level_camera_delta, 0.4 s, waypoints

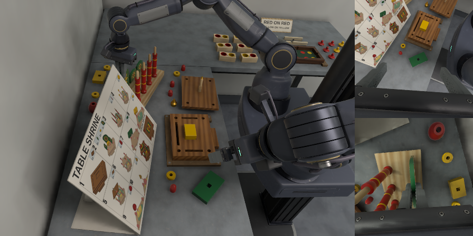R -153 665 857, 0 100 0, -95 0 30, 7. L 176 462 359, -20 85 48, 93 0 37, 110. Base. Camera 1587, 7 72 69, 100 -10 0

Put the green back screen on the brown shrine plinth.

R514344486500496500493 L500500500 B500500500
